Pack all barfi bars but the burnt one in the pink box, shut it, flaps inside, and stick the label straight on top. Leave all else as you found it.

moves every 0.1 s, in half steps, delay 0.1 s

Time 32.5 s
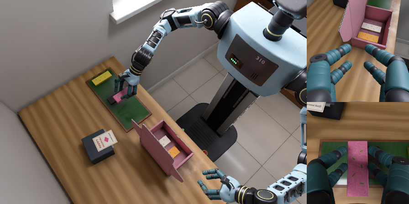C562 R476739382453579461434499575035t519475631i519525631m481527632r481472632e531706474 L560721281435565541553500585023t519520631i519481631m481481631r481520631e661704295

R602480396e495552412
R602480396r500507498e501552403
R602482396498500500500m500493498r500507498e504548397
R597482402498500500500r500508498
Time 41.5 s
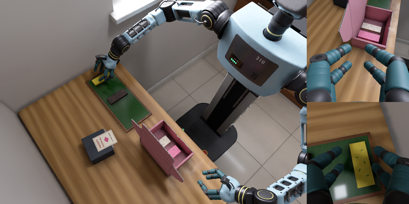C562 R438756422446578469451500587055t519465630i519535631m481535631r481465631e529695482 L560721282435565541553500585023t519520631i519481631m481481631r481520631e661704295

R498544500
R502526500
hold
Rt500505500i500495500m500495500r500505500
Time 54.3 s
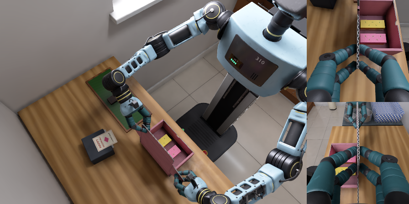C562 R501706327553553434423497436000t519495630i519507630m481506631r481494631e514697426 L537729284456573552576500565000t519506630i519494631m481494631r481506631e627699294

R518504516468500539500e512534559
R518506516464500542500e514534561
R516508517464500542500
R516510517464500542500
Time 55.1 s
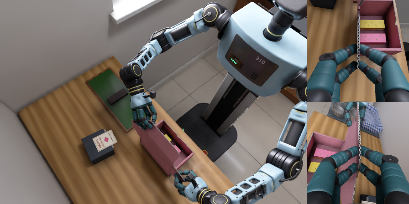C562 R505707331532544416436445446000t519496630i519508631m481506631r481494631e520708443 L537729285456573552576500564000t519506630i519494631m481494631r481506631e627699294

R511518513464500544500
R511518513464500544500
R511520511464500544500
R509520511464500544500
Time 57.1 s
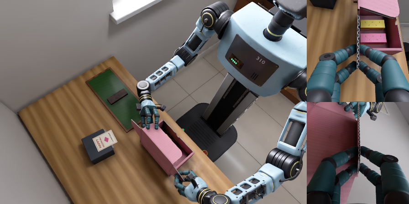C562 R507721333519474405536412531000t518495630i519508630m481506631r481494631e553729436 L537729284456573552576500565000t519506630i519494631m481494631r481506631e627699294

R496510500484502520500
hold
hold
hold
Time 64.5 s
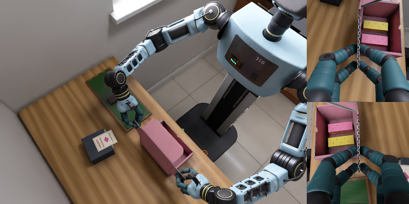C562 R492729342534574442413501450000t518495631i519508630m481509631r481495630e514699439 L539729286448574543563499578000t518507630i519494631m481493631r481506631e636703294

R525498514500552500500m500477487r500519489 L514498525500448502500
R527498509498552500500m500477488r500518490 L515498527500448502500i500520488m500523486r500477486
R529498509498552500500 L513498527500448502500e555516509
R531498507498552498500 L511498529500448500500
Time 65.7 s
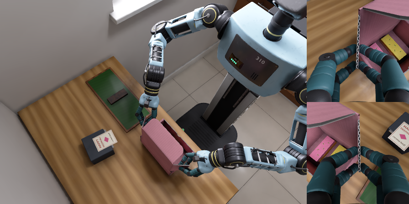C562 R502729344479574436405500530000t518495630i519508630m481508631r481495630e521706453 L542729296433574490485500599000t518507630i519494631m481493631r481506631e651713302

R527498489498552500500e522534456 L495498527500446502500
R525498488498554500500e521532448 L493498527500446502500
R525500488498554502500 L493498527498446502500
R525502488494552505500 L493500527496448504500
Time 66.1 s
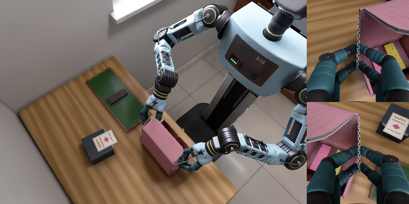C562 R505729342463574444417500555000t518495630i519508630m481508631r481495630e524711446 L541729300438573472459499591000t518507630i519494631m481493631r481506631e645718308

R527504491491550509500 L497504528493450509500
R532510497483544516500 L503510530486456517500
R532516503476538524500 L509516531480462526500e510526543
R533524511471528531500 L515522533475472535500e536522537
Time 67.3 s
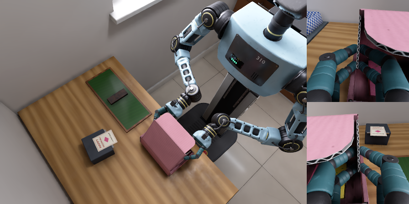C562 R515739346424526440439502579000t518494630i519508630m481508631r481495630e547725454 L545739309429525434432497573000t518507630i519494631m481493631r481506631e659727327

L502502504
hold
hold
Lt500492497i500516492m500518490r500483491
Lt500497499i500505497m500507497r500494497
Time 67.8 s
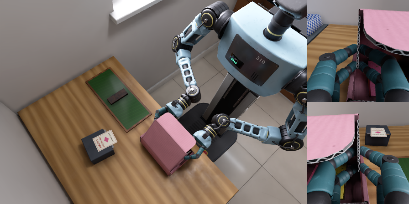C562 R515739346424525440438502579000t518495630i519508630m481508631r481495630e548725455 L546739309428524434432497573000t518508631i519493631m481492631r481506631e659727328

Lt500501500i500499500m500499500r500501500
Lt500503500i500497500m500497500r500503500
Lt500505500i500496500m500496500r500505500
Lt500515500i500485499m500486499r500515500
Rt500513494i500480489m500477487 Lt500512500i500484499m500485499
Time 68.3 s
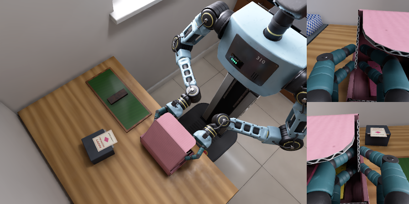C562 R515739346424525440438502579000t518495630i519508630m481508631r481495630e548725454 L546739309428524434432497573012t518515631i519487631m481485632r481513631e659727328

Li500490500m500487499
Li500497500m500496500r500504500
Lm500501500
L507498505
L535488527m500502500e531502531
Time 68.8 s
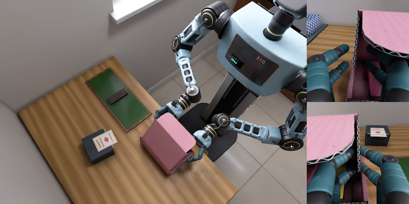C562 R515739346424525440438502579000t518494630i519508630m481508631r481495630e548725455 L545739310428524434432497573029t518522631i519477631m481476631r481522631e659727328

L564478542502500498500e560498538
L582474518509504487500e577484511
L582472476516510476500e575466465
L562470440521514468500e555454424
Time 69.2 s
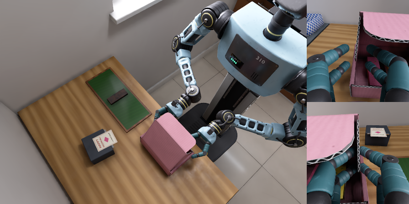C562 R515739346424525440438502579000t518494631i519508630m481508631r481495630e548725454 L554737313429528436433497574029t518522631i519477631m481477631r481522631e669725330

L543464423525516463500i500501500r500499500e529450405
L515454428526516461500t500497499i500507498m500506498r500493498e487460405
L494448440528512459500t500498500i500503500m500503500r500498500e447474415
L471440455528512457500t500496500i500506499m500506499r500494499
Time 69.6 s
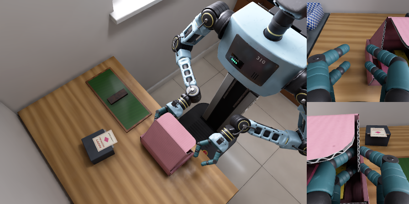C562 R515739346424525440438502579000t518495631i519508630m481508631r481495630e548725455 L560732302431549446438500579024t518521630i519480630m481479630r481519630e671719316

L458434462530510457500t500499501i500500501m500501501r500500501
L447432469530510457500t500497499i500506499m500505499r500494499
L441432474530510457500t500499501i500500501m500500501r500501501
L438438482530510457500t500497499i500504499m500504499r500495499
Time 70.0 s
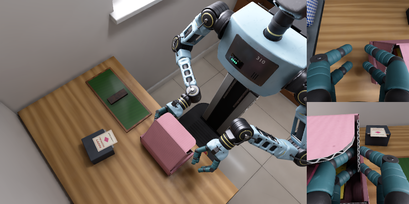C562 R515739346424525440439502579000t518495631i519508630m481508631r481495630e548725454 L554724296443570458442501581018t518518630i519484630m481483630r481516630e651718308

L433444494530508459500t500501501i500498501m500498501r500502501
L417456518531500463500t500500501
L400468544527492465500t500501501m500498501e331442514
L388484569525486469500r500502500e337438534
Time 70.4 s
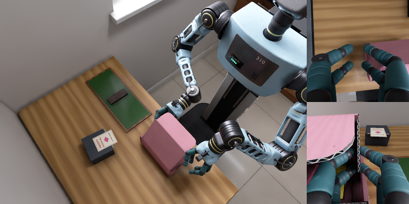C562 R515739346424525440439502579000t518495631i519508630m481508631r481495630e548725455 L541716296461588474444500583019t518518632i519483631m481482631r481517631e625711306

R500500502498500500500 L386498583519484472500
L400514588516484476500
R502500500 L422528584512486481500
L453540571509490489500
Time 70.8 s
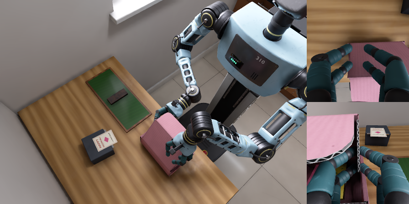C562 R515739346424525440439502579000t518494631i519508630m481508631r481495630e548725455 L527717307475595480438500578019t518518632i519483631m481482631r481518631e605703314

Rt500510495i500485492m500482491r500513493 L481546554
Rt500503499i500495498m500494498r500505498 L499536532
Rt500499500i500501500m500501500r500499500 L506522518
Rt500497500i500503500m500503500r500497500 L505510506
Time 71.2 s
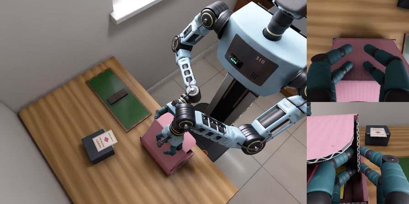C562 R515739346424525440439503579000t518494631i519509630m481509631r481494630e548725455 L523723315479596482435500576019t518518632i519483631m481482631r481518631e603704318

Rt500495500i500505500m500505500r500495500
Rt500483500i500515500m500514499r500484500
R502498500t500486500i500515500m500515499
Rt500491500i500508500m500511499
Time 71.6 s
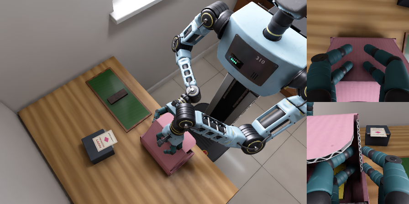C562 R515739346424525440439503579020t518482631i519518631m481519631r481485631e548725455 L523723316479596482435500576019t518518632i519483631m481482631r481518631e603704318

Rt500498500m500502500r500496500
Ri500499500
R507496505m500497500
R537488527m500498500e539506524
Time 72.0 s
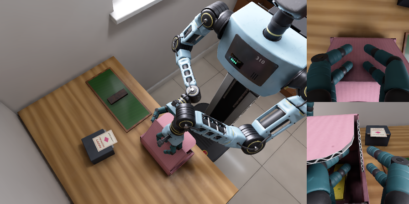C562 R515739346424525440439503579029t518477631i519523631m481524631r481478631e548725455 L523723316479596482435500576019t518518632i519483631m481482631r481518631e603704318

R571480549502500500500t500502500i500498500m500497500r500502500e575508547
R598478553511498491500t500504499i500495499m500495499r500505499e589510548 Lr500500501
R605482544518496482500t500502500i500498500m500498500r500501500e575508529
R581488524518496482500t500505498i500493498m500493498r500507498e531506507
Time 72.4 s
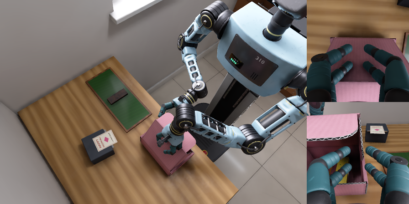C562 R527737352426530440438502578023t518480631i519520630m481520630r481481630e559726461 L523723316479596482435500576019t518518632i519483631m481482631r481518631e603704318

Rt500499501i500501501m500500501r500499501e489500495 Lr500501500
R528496503507498493500t500499501i500501501m500501501e473498489
R543494504515496487500t500503499i500496499m500496499r500504499e496504484
R569490505522496478500t500501500i500499500m500499500r500501500e525514471 L502502502
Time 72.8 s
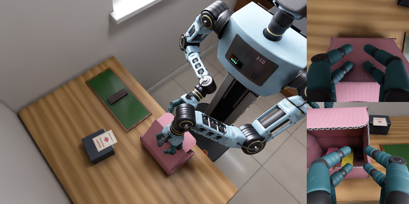C562 R534736354429538441437501577021t518481631i519518631m481518631r481482631e558726460 L523723316479596482435500576019t518518632i519483631m481482631r481518631e603704318

R583480502529496469500t500505499i500492498m500492498r500508498 L504516502
R582472494533498465500t500499501i500500501m500500501r500499501 L504530502
R573464487534498460500i500502501m500502501r500497501e557524404 L504544500
R561462484533498463500m500504501e544518393 L502550500
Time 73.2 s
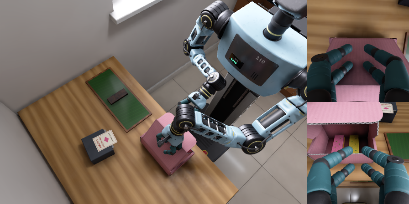C562 R546733354438559448436500577017t518483631i519516630m481515630r481484630e566730451 L523727316479596482435500576019t518518632i519483631m481482631r481518631e604706318

R543470488523498472500e524510417 L502552500
R525480494 L502550502
L502536504
L502522504
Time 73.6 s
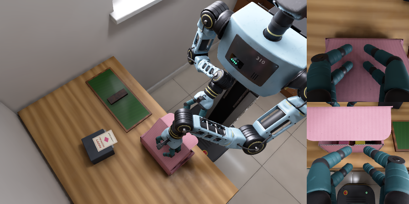C562 R551730352446570454435500576020t518482631i519518631m481518631r481482631e569731441 L523734315479596482435500576019t518518632i519483631m481482631r481518631e606708319

Lm500499501
R502500500
L502504502
hold
hold
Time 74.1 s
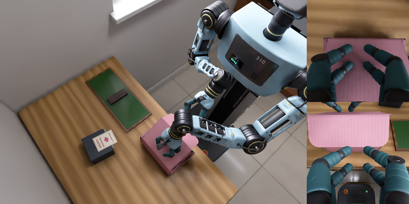C562 R551730352446571454435500576020t518482631i519518631m481518631r481482631e569731441 L523735316479596482435500576019t518518632i519483631m481483631r481518631e606708319

R498502498
R480520480504500496500
R458542460507500491500 Lm500498500
R451560453
R454566456
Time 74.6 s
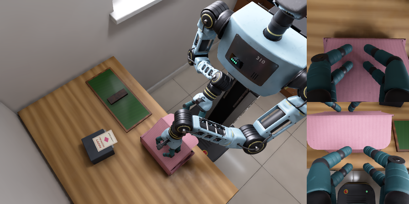C562 R548733349448573456435500576020t518482631i519518631m481518631r481482631e568731438 L523735316479596482435500576019t518518632i519483631m481483631r481518631e606709319

R458562464e481498494
R461554470e479498492 L502502502
R472542479 L504508504
R485532487 L504514504
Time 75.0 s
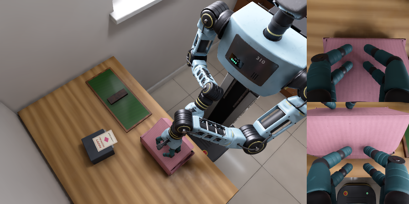C562 R542743343449574457435500576019t518482631i519518631m481518631r481482631e566731437 L523735316479596482435500576019t518518632i519483631m481482631r481518631e606709319

R496524496 L504518504
R500520500i500501500 L506520503
R502520502 L506524503
R505516506 L504526504m500499501
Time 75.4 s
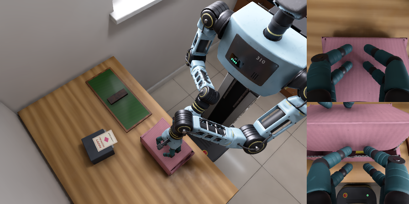C562 R541747342449574457435500576020t518482631i519518631m481518631r481482631e566731438 L524737316479596482435500576019t518518632i519483631m481482631r481518631e607710320

R521500526498500502500
R535484545496500504500 Lm500499501
R532480543i500501501
R523484530496500504500 L502504502
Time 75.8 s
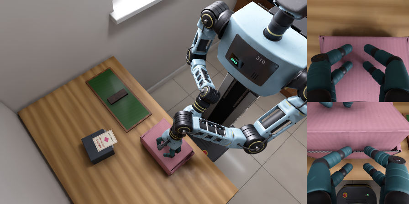C562 R543747346448573456435500576020t518482631i519518631m481518631r481482631e568731443 L524739316479596482435500576019t518518632i519483631m481482631r481518631e608711320

R512492515498500502500i500499500
Ri500499500
hold
Lm500499501
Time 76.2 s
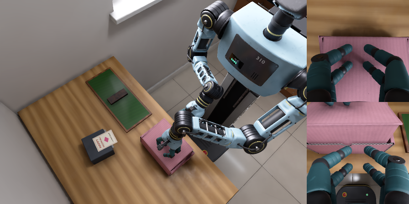C562 R545745348447572455435500576020t518482631i519518631m481518631r481482631e568731445 L524739316479596482435500576019t518518632i519483631m481482631r481518631e608711320

L504506504
L511518513493500509500
L519530526486500517500e542532500
L532534539480500522500e558542500
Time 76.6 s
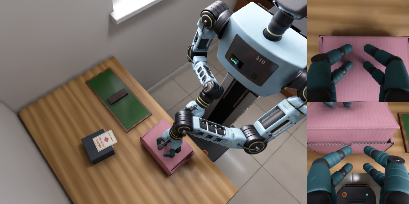C562 R545745348447572455435500576020t518482631i519518631m481518631r481482631e568731445 L525741317476595479435500576019t518518632i519483631m481482632r481518631e610713320

R496496504 L541532546482500522500
R466486525498504502500e478496520 L547526546486500519500
R432476549496508504500e464490542 L544520540489500515500r500499500
R402466564495510509500e453486557 L533512529m500501500
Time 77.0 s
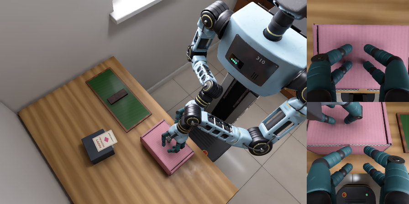C562 R541744351446572455436500577020t518482631i519518631m481518631r481482631e566731447 L531745323466589471435500576019t518518632i519483631m481482631r481518631e619719320

R386462567495512511500e451482559 L520504516496500504500
R387466555499508514500e448482545 L512474495496502504500
R395472538506502518500i500501500 L510444475495508507500m500499500r500501500
R414478520516492523500 L508436459495520509500
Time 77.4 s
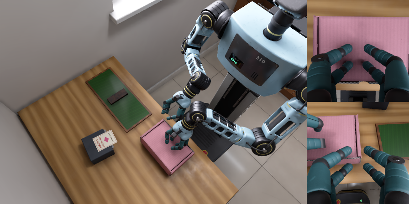C562 R522739360440567457439496579020t518482631i519518631m481518631r481482631e558728455 L533741323462587469437500577019t518518632i519483631m481482631r481518631e622719319

R428482507525484528500t500499500m500501500r500499500 L510450455497534508500i500499500
R438486498529478531500 L509470451497544506500
R441490492531476533500t500499500m500501500 L509484447497550506500t500501500i500499500r500501500
R443492488531476531500 L509490445499552506500
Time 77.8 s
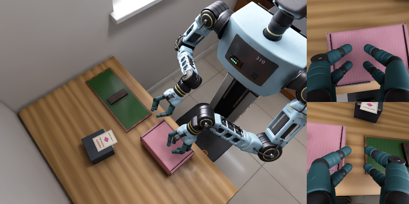C562 R513737360435564459434478572022t518481631i519519631m481519631r481481631e550726455 L534736317454586476452500588020t518518632i519482631m481482631r481518631e628717312

R442494484533476531500t500499500i500501500m500501500r500499500 L509492443499554506500e553476445
R442494482533476531500 L509492443499554506500
R442494480533476533500m500501500e444478483 L509492443499554506500i500499500m500499500
R442494480533474533500 L509492443499552506500
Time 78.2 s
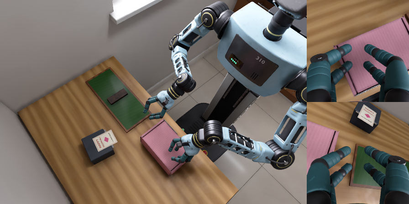C562 R504736357430560462431455557023t518480631i519520631m481520631r481480631e543723452 L534735309447584489479499598021t518519632i519481631m481481631r481519631e635714305

R440494480531474533500t500499500i500501500m500501500r500499500 L507492443499552506500
R440494482531474531500 L507492443499552506500
R440494480531474531500m500501500r500499500 L507492445499550506500
R442494480533476531500 L506494461501538506500
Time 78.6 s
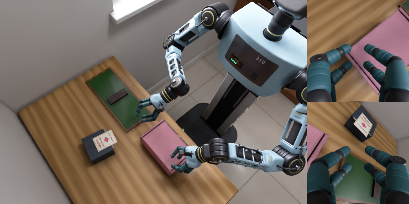C562 R494735354425554461434435538025t518479631i519520632m481521631r481479631e535719451 L535734300444583504506500600022t518519632i519481631m481481631r481519631e640710299

R444496479533476533500t500499500i500501500m500501500r500499500 L504496478500522504500
R446498481533476533500 L503498492
R450500481531474531500m500501500r500499500
R454504480531474531500e467474493
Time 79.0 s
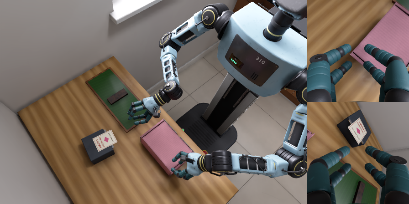C562 R485735351421548461443420517027t518478631i519521632m481521631r481479631e530716449 L536734297443582509516500599022t518519632i519481631m481481631r481519631e641708298

R456510478531474531500
R449526469531476529500
R443546455529476527500
R444566443529478527500
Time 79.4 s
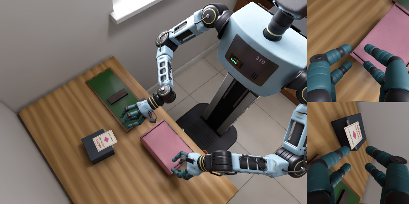C562 R477738346420542458455411496027t518478631i519521632m481522631r481478631e526713446 L536734297443582509516500599022t518519632i519481631m481481631r481519631e641708298

R454578440527478526500
R471562455520484518500
hold
hold
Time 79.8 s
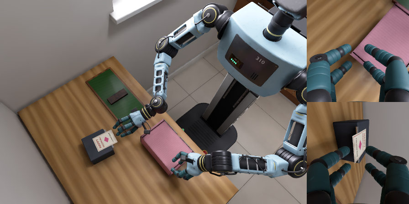C562 R471748338419538455467407482027t518478631i519521632m481522631r481478631e527714438 L535734297443582509516500599022t518519632i519481631m481481631r481519631e641708298

hold
hold
hold
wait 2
R500500500
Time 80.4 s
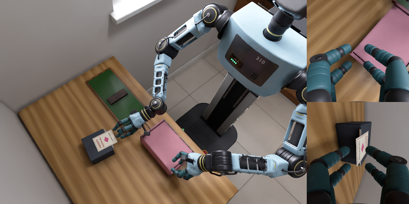C562 R471749338419538455467407481027t518478631i519521632m481522631r481478631e527714437 L536734297443582509516500599022t518519632i519481631m481481631r481519631e641708298

hold
hold
hold
R487502493
R472506485
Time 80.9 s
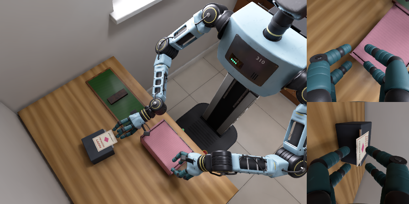C562 R471749337419538455467407481027t518478631i519521632m481522631r481478631e527714437 L536734297443582509516500599022t518519632i519481631m481481631r481519631e641708298

R462510478498500502500
R458512478
R470510485e493490473
hold
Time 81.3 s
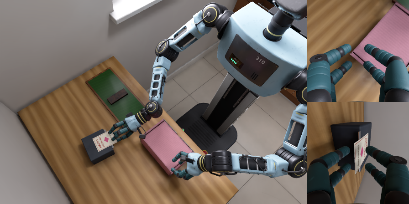C562 R465751334419537455468407482027t518478631i519521632m481522631r481478631e526713432 L535734297443582509516500599022t518519632i519481631m481481631r481519631e641708298

R496502498
Rt500505500i500494500m500495500r500505500
hold
Rt500505500i500494500m500495500r500505500
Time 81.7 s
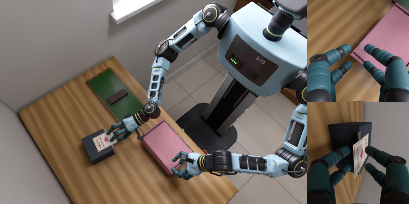C562 R464751334419537454468407482020t518482631i519518632m481519631r481481631e526713431 L536734297443582509516500599022t518519632i519481631m481481631r481519631e641708298

Rt500506500i500494500m500495500r500505500
Rt500505500i500494500m500495500r500505500
Rt500506500i500494500m500495500r500505500
Rt500506500i500494500m500495500r500505500
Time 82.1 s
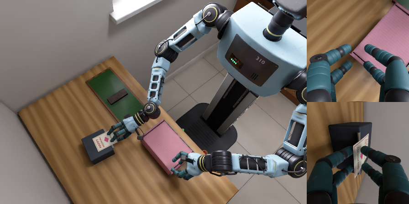C562 R464751333419537454468407482005t518489631i519510632m481513631r481487631e526713431 L536734297443582509516500599022t518519632i519481631m481481631r481519631e641708298

Rt500506500i500494500m500495500r500505500
Rt500506500i500495500m500495500r500505500
Rt500502500i500498499m500495500r500505500
Rt500500499m500495500r500505500
